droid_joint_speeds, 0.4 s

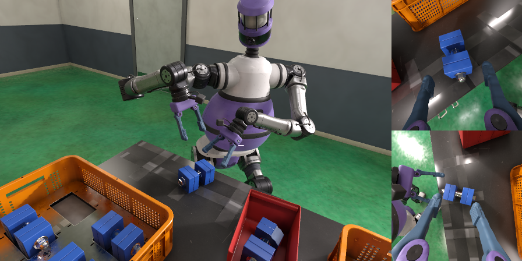R joints 54 78 -30 114 -80 93 15, 428 -373 225, 25 30 -92, 38 -90 -20, 62. L joints 57 -13 -72 86 -142 66 20, 409 -274 94, 28 -66 -70, -93 -38 -1, 100. Torso joints 78. Camera 1124 -555 622, -85 23 -48, 23 97 6

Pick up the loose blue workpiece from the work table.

[0.15, -0.04, 0.08, -0.03, 0.18, 0.17, 0.14, 0.38, -0.02, -0.02, -0.02, -0.06, -0.01, -0.04, -0.01, 0.00, 0.000]
